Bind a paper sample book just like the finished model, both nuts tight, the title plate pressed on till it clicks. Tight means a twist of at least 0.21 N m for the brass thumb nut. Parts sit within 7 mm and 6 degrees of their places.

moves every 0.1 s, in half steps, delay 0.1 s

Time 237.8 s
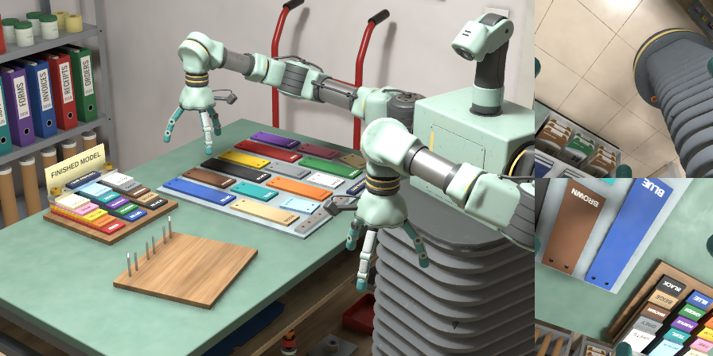C526 R450714751497600496442495419142t500418647i571541647m429541647e516680770 L546703575500600500446500584142t500582647i571459647m429459647e601657532

hold
R504496500
hold
R503500499t500503500i497498500m503498500
R500520496t500505500i496498500m504498500
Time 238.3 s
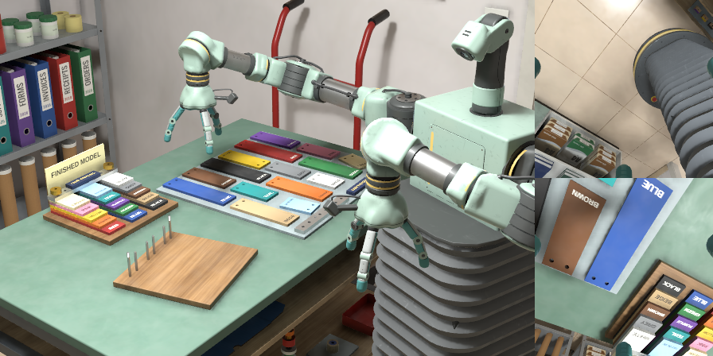C526 R450714751497600496442495419142t500419647i570540647m430540647e516680770 L546703575500600500446500584142t500582647i571459647m429459647e601657532

R496548490t500508500i494496500m506496500
R491582485500498500500t500511500i490494500m510494500
R488604482t500510500i490495500m510495500
R490602483500498500500t500507500i491495500m509495500
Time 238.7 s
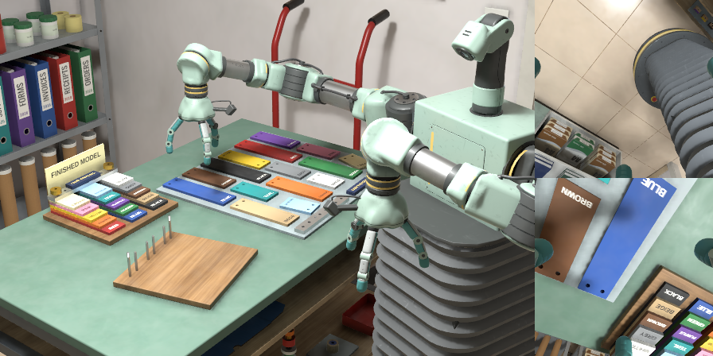C526 R448727749497600496442495418120t500432647i559534647m441534647e516683770 L546703575500600500446500584142t500582647i571459647m429459647e601657532

R491584485t500505500i491495500m509495500
R496550490t500505500i491494500m509495500
Rt500506500i491495500m509495500
Rt500507500i497498500m503498500
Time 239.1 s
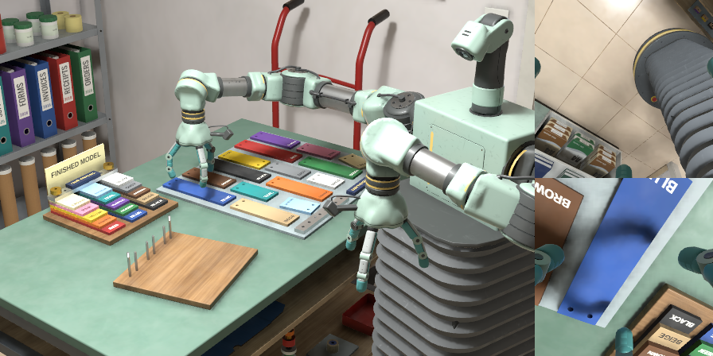C526 R447739747497600496443495418099t500439647i548528647m452528647e516686770 L546703575500600500446500584142t500582647i571459647m429459647e601657532

Rt500508500i496498500m503498500
Rt500502500i499500500m500499500
Ri494496500m506496500
Rt500500499i499499500m502499500
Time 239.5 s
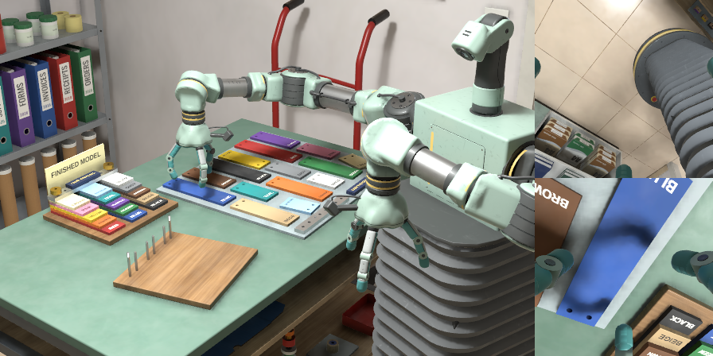C526 R447738747497600496443495418091t500444647i545526647m454526647e516686770 L546703575500600500446500584142t500582647i571459647m429459647e601657532

Rt500504500
R504500500t500502500i499500500m501500500
R504516502t500504500i494497499m506497499
R504536502t500501500i499499500m501499500
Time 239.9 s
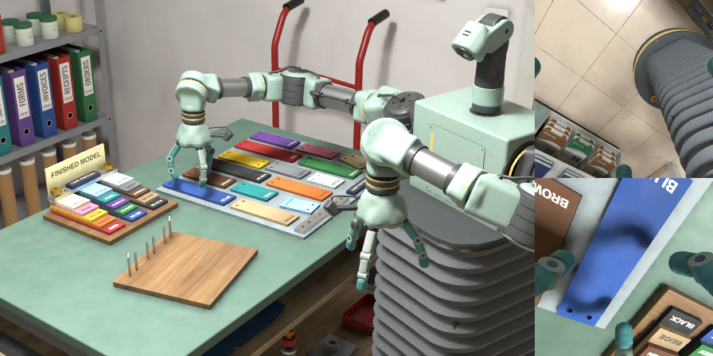C526 R447739747497600496443495418085t500447647i542524647m458524647e516686770 L546703574500600500446500584142t500582647i571459647m429459647e601657532

R502546501t500502500i502501500m498501500
R503542499i504502500m496502500
R503526499
hold
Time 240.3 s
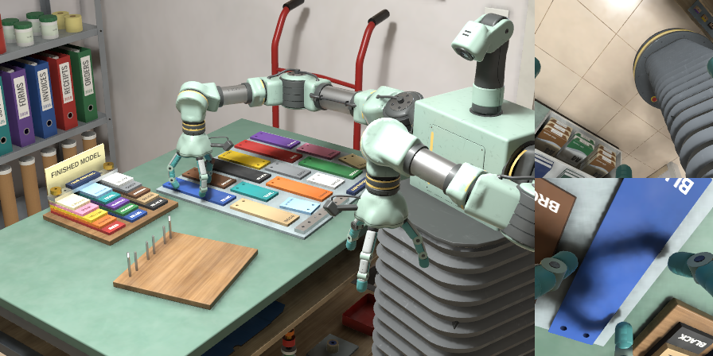C526 R447747747497600496443495418086t500448647i544525647m456525647e516688770 L546703575500600500446500584142t500582647i571459647m429459647e601657532

hold
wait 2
R502498501
R502500501
R503502499
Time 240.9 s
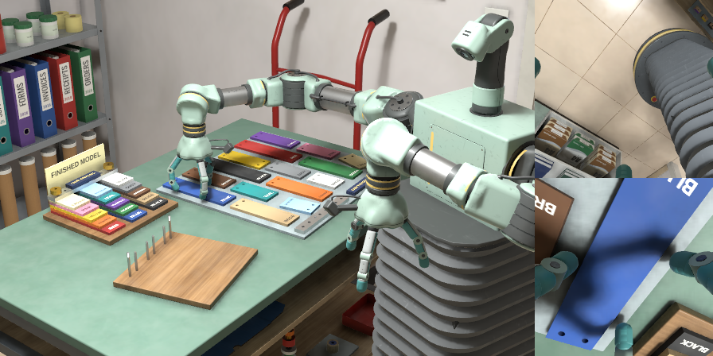C526 R447747747497600496443495418087t500449647i544526647m456526647e516688770 L546703575500600500446500584142t500582647i571459647m429459647e601657532

hold
R503500499
R504500500
R504502500
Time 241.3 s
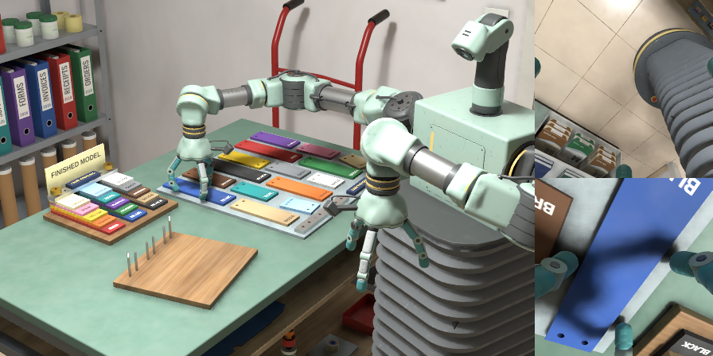C526 R447748747497600496443495418087t500449647i544526647m456526647e516688770 L546703575500600500446500584142t500582647i571459647m429459647e601657532

hold
R503500499
R503500499
R503502499
hold
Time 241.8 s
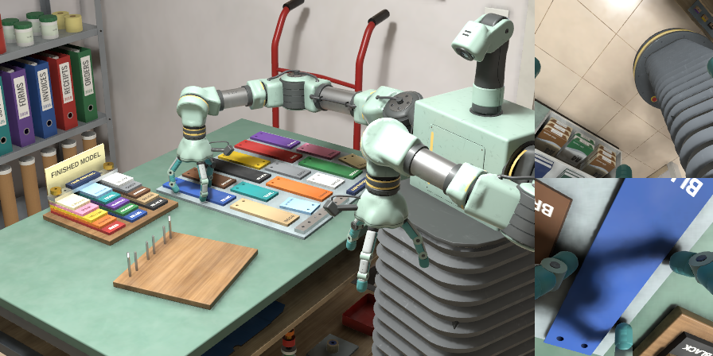C526 R447749747497600496443495418087t500449647i544526647m456526647e516688770 L547703574500600500446500584142t500582647i571459647m429459647e601657532

R503496499
hold
hold
hold
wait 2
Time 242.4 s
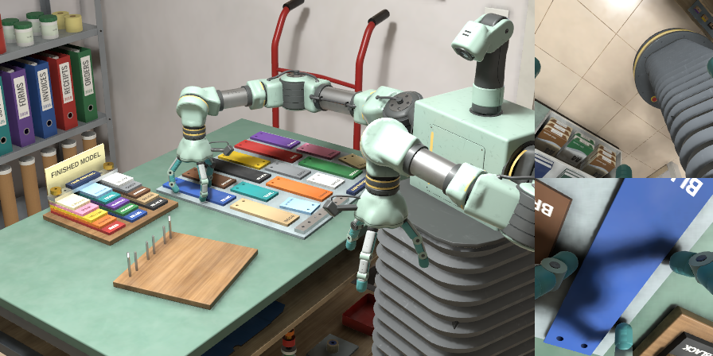C526 R447749747497600496443495418087t500449647i544526647m456526647e516688770 L546703575500600500446500584142t500582647i571459647m429459647e601657532

R503498499499498502500
hold
hold
R502500501
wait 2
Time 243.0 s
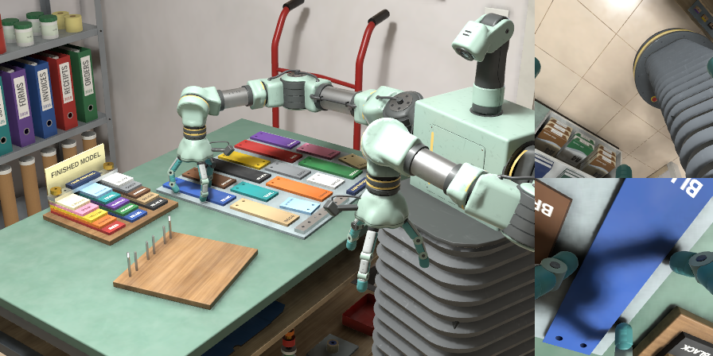C526 R447749747497600496443495418087t500449647i544526647m456526647e517688770 L547703574500600500446500584142t500582647i571459647m429459647e601657532

Rt500504500i496498500m504498500
Rt500512500i490494500m510494500
Rt500512500i490494500m510494500
Rt500512500i490494500m510494500
Rt500502499i498498499m502499499
